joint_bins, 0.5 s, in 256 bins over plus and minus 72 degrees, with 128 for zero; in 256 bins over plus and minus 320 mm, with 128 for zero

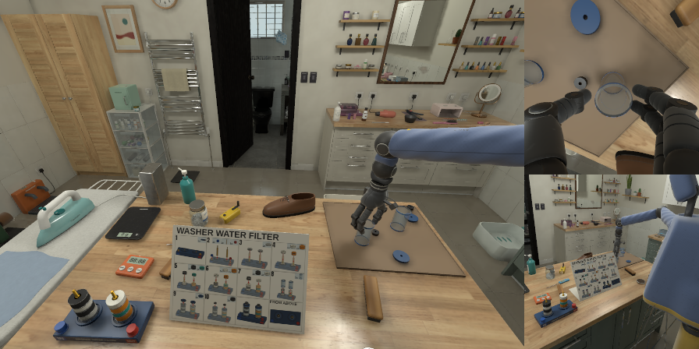R joints 108 63 -128 88 -69 9 11, 745 -632 105, 0 0 -100, -22 97 0, 67, tips 0 -46 176, 15 44 178, -15 44 178. Torso joints 801. Base. Camera 144 -33 780, 83 -22 -51, -25 -97 -1

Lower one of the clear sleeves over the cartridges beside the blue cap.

127 128 128 128 129 128 128 100 128 130 128 128 126 128 128 126 128 128 128 128 128
